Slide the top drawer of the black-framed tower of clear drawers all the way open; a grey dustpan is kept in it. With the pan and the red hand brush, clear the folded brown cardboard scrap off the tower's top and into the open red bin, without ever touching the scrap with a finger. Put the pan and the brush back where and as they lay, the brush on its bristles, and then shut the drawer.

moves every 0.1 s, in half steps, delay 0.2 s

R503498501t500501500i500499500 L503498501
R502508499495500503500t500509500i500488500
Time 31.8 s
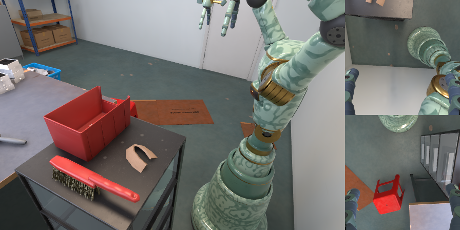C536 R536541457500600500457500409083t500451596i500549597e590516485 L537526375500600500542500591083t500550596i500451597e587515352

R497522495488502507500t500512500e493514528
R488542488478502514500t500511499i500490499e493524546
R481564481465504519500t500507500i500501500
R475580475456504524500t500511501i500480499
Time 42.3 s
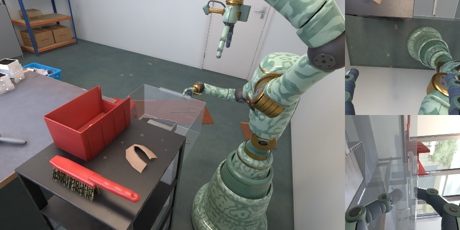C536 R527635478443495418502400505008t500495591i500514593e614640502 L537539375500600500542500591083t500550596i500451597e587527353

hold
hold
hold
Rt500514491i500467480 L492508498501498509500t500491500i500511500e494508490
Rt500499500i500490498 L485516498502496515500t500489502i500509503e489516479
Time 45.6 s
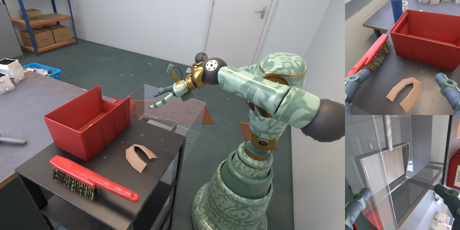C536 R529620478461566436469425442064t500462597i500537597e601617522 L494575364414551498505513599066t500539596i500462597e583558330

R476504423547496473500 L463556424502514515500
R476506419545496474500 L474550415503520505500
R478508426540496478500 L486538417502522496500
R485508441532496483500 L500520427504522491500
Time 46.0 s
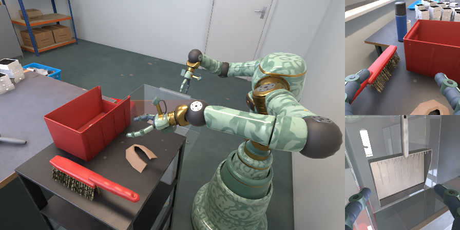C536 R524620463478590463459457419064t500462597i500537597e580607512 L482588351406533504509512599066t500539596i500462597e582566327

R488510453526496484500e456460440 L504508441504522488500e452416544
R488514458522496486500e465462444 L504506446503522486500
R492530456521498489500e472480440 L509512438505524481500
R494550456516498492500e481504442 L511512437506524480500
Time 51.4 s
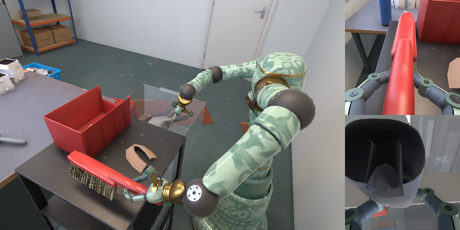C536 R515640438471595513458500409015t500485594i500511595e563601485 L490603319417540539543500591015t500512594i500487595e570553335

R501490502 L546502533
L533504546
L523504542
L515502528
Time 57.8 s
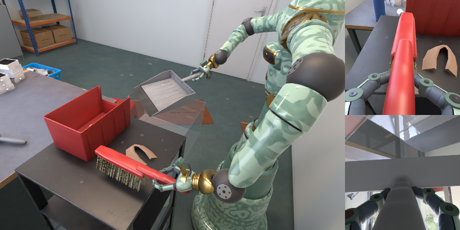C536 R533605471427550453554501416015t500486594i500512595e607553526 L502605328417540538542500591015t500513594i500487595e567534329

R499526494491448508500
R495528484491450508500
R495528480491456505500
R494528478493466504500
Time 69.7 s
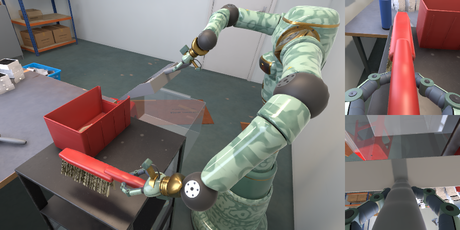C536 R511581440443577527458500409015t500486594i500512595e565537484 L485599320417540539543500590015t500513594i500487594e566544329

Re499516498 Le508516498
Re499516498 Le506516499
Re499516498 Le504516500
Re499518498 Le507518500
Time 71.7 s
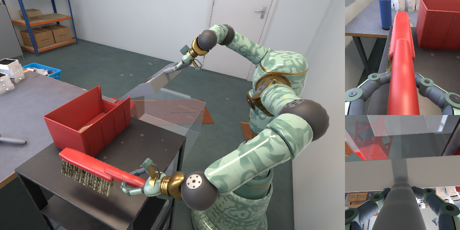C536 R511581440442577527457500410015t500486594i500512595e565556484 L485599320417540539543500590015t500513594i500487594e574558331

hold
hold
hold
R504498502
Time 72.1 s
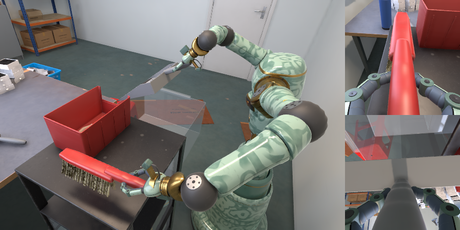C536 R511581440442577527457500410015t500486594i500512595e565556484 L485599320417540539543500590015t500513594i500487594e574559331

hold
R503500501 L501496502
R503512501500500500500 L491496508
R501530502 L476498515e469506507
R498558504500500500500 L459506521e452510513
R496582505499498498500 L447514525e443520514
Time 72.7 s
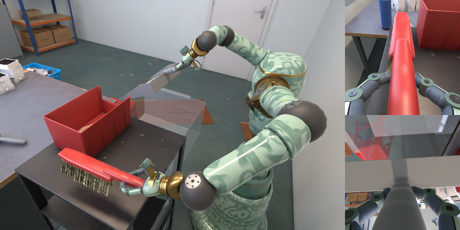C536 R511584440443578527457500410015t500486594i500512595e565558484 L483599321417540539542500591015t500513594i500487594e571559332

R496598505498498497500 L458528516e450530510
R496604505498500497500 L478540506500500500500e463534504
R497604502 L492540502499500498500e473526505
R495604503499500498500 L500534500498500497500
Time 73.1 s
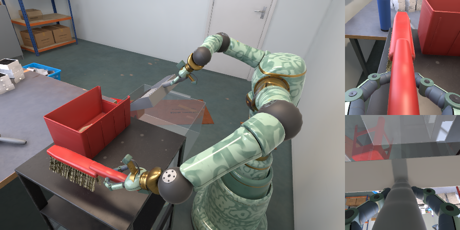C536 R509603441445580526458500409015t500486594i500512595e562569486 L473604325417540539543500590015t500513594i500487594e561563334

R496598505498500497500 L503524501497500495500
R496586505498500497500 L504516502497500495500
R498572504498500497500 L507506503498500497500
R503562501496500493500 L506502501
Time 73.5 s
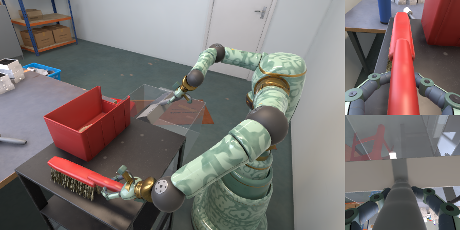C536 R508625441448582525458500409015t500486594i500512595e560581486 L472611325419544538543500591015t500513594i500487594e558565335

R511558495492500484500
R521560489489500474500e500534488 L504498502500500500500
R529564487485500467500e502538487
R531566486481500462500e503544486
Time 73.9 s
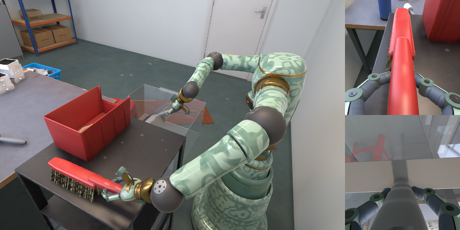C536 R509640440456587521458500409015t500486594i500512595e560589484 L472612325419545538542500591015t500513594i500487594e558566335

R529568487481500462500e504546483
R526568489484500466500 L506496501e491498505
R521564492487500471500 Le493498504
R516558495488500477500
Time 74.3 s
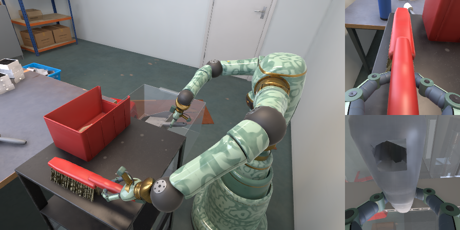C536 R515655437482598509458500409015t500486594i500512595e561599481 L472613325419546538542500591015t500513594i500487594e558565336

R511546495491500482500
R510534496494500487500
R506522499
R504512500498500497500 Lt500469473i500542452
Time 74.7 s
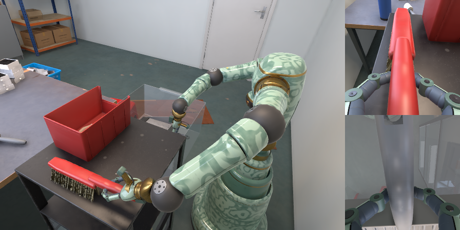C536 R518667435498600501458500409015t500486594i500512595e563606477 L472612325419546538542500591015t500513594i500487594e558565336

hold
hold
hold
R504498502t500520490i500466473 L504498502t500480489i500536475
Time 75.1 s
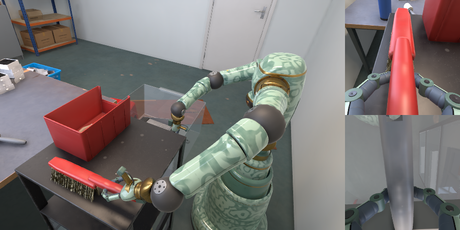C536 R518670435500600500457500409015t500486594i500512595e563607476 L472612325419546538542500591015t500513594i500487594e558565336

Rt500502499i500488495 Lt500498499i500515495
Rt500498500i500502500 Lt500502500i500499500
R503498501t500498500i500504501 Lt500502500i500495500
Rt500493501i500513501 Lt500507500i500488500
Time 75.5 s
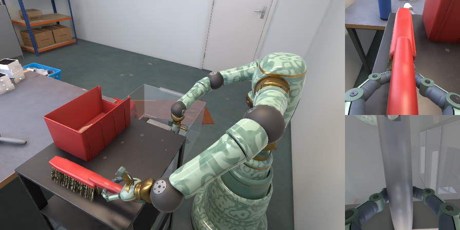C536 R518670435500600500458500409017t500483595i500511595e563607476 L472612325419546538542500591017t500516595i500488595e558565336

Rt500488501i500516501 Lt500523501i500474500
Rt500491501i500512501 L506498501499500498500t500521501i500479501
Rt500496501 Lt500513501i500486501
hold
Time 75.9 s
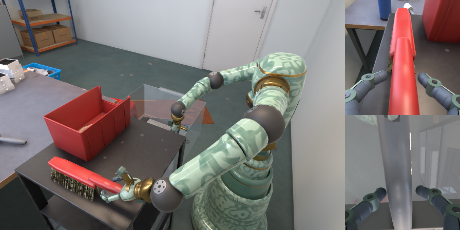C536 R518670435500600500458500409039t500474596i500524596e563607476 L472612325419546538542500591049t500531596i500471596e557565336

hold
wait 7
R503496501
R501490502 L506494501
R499478503 L508488502
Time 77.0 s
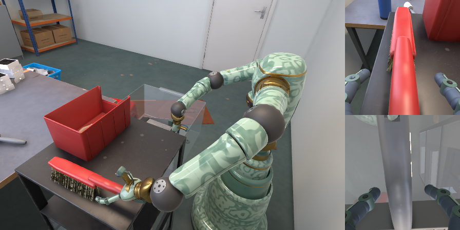C536 R518670435501600500458500409045t500472597i500527597e563607476 L472612325420546538542500591065t500538596i500462597e557565336

R499462506 L513480499
R497442507499500503500 L518468496
R499424510497500502500 L525458492
R502410518493500504500 L533448489498500497500
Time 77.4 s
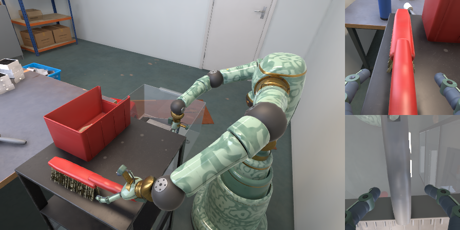C536 R518665436501600500457500410045t500472597i500527597e563605477 L473611324420546538542500591065t500538596i500462597e558563336

R504400521491500505500e499448548 L543440485497500495500
R503394524490502506500e500442547 L550432481498500492500
R506396529488504507500e506452548 L554428476496500490500
R509402534485504509500e515460554 L555430478495500489500
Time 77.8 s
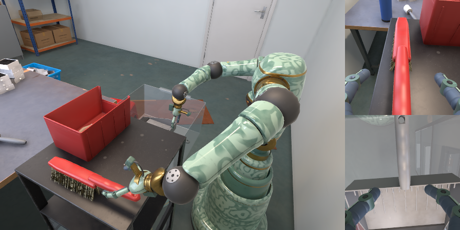C536 R517644439497600495457494410045t500472597i500527597e562592489 L481598321421549537542500591065t500538596i500462597e564551339

R516418549479504511500e530474571 L548438482495500491500
R522442571468506517500 L537452487496500493500
R531464589461506521500 L523470491
R536478600456508524500 L512486497499500498500
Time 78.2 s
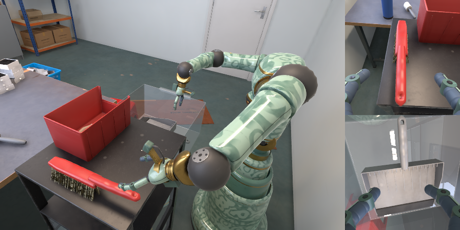C536 R519625448489597481456478413045t500472597i500527597e570587506 L491585316425556535542500591065t500538596i500462597e569542343

R538488604454510528500
R539496605454510528500
R538504604456508524500
R535516598460508522500
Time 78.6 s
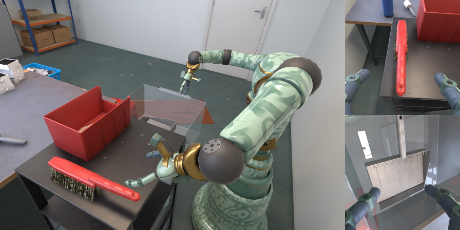C536 R526621469469582452458443429045t500472597i500527597e595596527 L493582315426557535542500591065t500538596i500462597e569541343

R529532585468506520500
R523548564480504513500
R514560538488502507500e532522499
R507564515 L502498499
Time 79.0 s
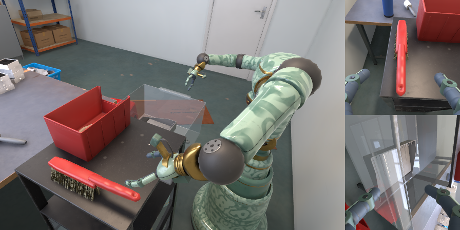C536 R532625488455561435466420450045t500472597i500527597e614603532 L493582315426557535542500591065t500538596i500462597e569541343

R500558496
R495544480
R488526470
R484512463
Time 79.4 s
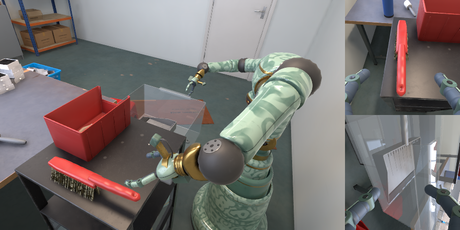C536 R533638490453557433467418453045t500472597i500527597e615608531 L493582315426557535542500591065t500538596i500462597e569541343

R480504452
R474500434
R467498419i500504501
R463498413i500505501e436506472
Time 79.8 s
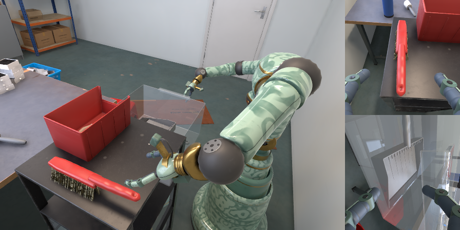C536 R529641482453557433467418453042t500472597i500524596e608611528 L493582315426557535542500591065t500538596i500462597e569541343

R461498409i500506501 L503498501
R461496409i500507501
R461498409i500508501
R461498409i500509501
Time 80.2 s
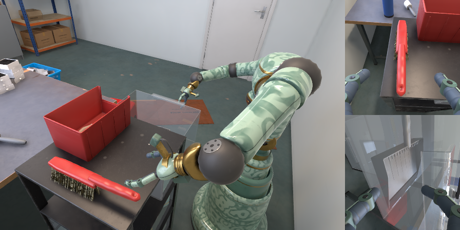C536 R520641463453557433468418453041t500472597i500524596e595612521 L493582315426557535542500591065t500538596i500462597e569541343

R462496411i500510501
R463496413
R466496418i500510501e445498440
R469496427i500510500e453494442
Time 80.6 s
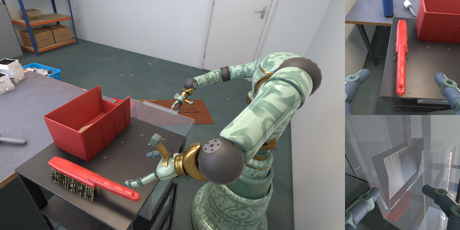C536 R512641445453557433467418453042t500472597i500525597e582614509 L493582315426557535542500591065t500538596i500462597e569541343

R473496437i500510500e461496444
R478496445
R482498452i500510500
R485498460
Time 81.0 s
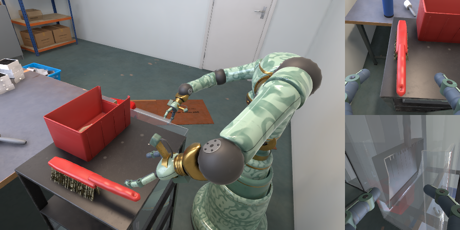C536 R505641430453557433468418453044t500472597i500527597e573613498 L493582315426557535542500591065t500538596i500462597e569541343

R487496468i500509499
R490496473
R493496476
R494498483
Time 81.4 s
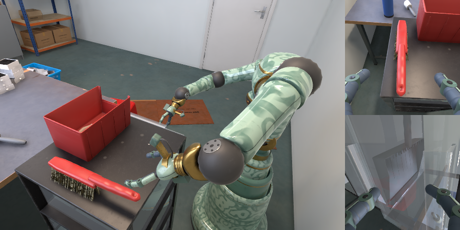C536 R501641422453557433468418453046t500472597i500529597e570613490 L493582315426557535542500591065t500538596i500462597e569541343

R495498489i500496500
R498498492i500494501
Ri500494501
Ri500497501
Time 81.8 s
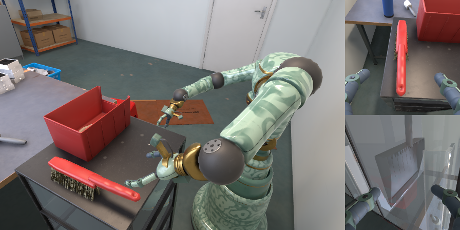C536 R499641418453557433468418453049t500472597i500531596e568613487 L493582315426557535542500591065t500538596i500462597e569541343

hold
hold
R507496507
R512494519i500502501
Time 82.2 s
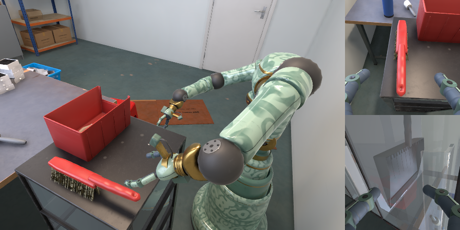C536 R499641418453557433468418453043t500472597i500525597e568613487 L493582315426557535542500591065t500538596i500462597e569541343

R517488532i500502500
R523482545
R528474553
R529466559 L503498501
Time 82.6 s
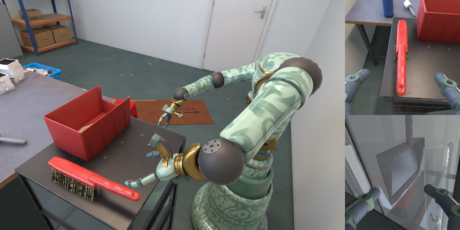C536 R501639422453557433468418453045t500472597i500527597e571613494 L493582315426557535542500591065t500538596i500462597e569541343

R532458563e523478561
R532454563
R530454561
R528458558
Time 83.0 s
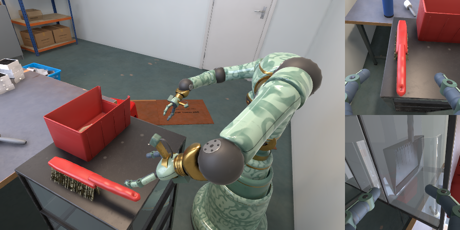C536 R508632435453557433468418453045t500472597i500528597e577609507 L493582315426557535542500591065t500538596i500462597e569541343

R523466545
R515476528
R508488514
hold
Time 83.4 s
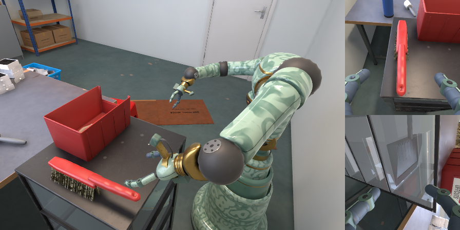C536 R512624446453557433468418453045t500472597i500528597e582606515 L493582315426557535542500591065t500538596i500462597e569541343

hold
hold
hold
hold
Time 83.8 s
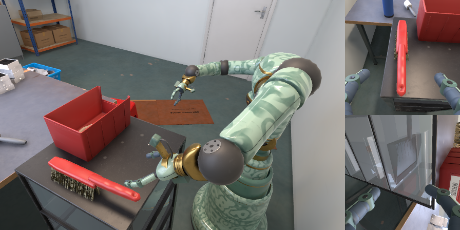C536 R513623447453557433468418453045t500472597i500528597e582606515 L493582315426557535542500591065t500538596i500462597e569541343

hold
hold
hold
hold
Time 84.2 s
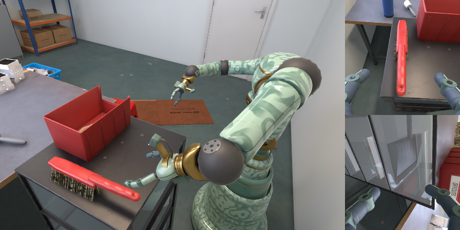C536 R513623447453557433468418453045t500472597i500528597e582606515 L493582315426557535542500591065t500538596i500462597e569541343

hold
hold
hold
hold
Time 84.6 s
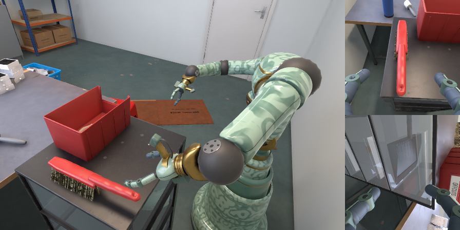C536 R513624447453557433468418453045t500472597i500528597e582606515 L493582315426557535542500591065t500538596i500462597e569541343

done
